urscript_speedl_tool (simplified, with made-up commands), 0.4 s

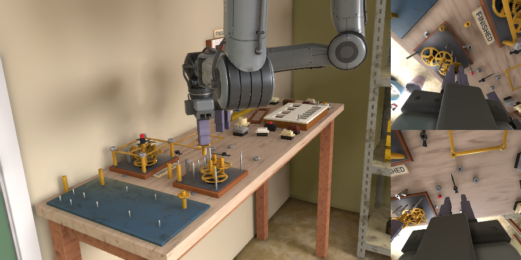R 67 366 1195, 0 100 0, 56 0 83, 26. L 3 351 1037, 0 100 0, -17 0 99, 10. Base. Camera 455, -2 30 95, 100 6 0

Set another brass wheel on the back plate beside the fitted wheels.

right: speedl(in_tool([0.000, 0.000, 0.000, 0.00, 0.00, 0.00]), a=5)
right: rq_move(185)
left: speedl(in_tool([0.001, -0.002, 0.024, 0.00, 0.00, 0.00]), a=5)
left: rq_move(255)
set_base([0.000, 0.000, 0.000])
